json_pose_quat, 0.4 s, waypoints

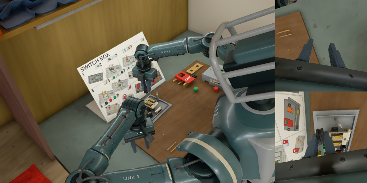R 603 -88 100, 0 0 -100, -96 -28 0, 16. L 340 199 143, 0 0 -100, 46 89 0, 39. Base. Camera -182 577 957, 61 -47 -64, -68 -72 -12
{"right": {"position": [0.603, -0.088, 0.100], "rotation": [0.000, -0.800, 0.600, 0.002], "gripper": 0.016}, "left": {"position": [0.340, 0.199, 0.143], "rotation": [0.001, 0.238, 0.971, 0.000], "gripper": 0.039}, "base": [0.000, 0.000, 0.000]}

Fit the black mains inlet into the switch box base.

{"right": {"position": [0.616, -0.091, 0.065], "rotation": [0.003, -0.738, 0.674, 0.000], "gripper": 0.011}}
